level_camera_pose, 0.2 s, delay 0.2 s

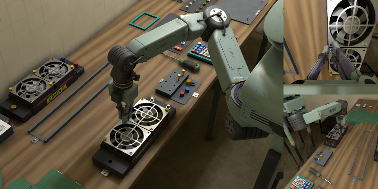R -56 946 905, -1 100 0, 84 1 -55, 11. Base. Camera 1025, 0 68 73, 100 -1 0
R486736476499600500584501445011 B500500500

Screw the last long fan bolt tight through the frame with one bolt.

R486735476499600500584501445022
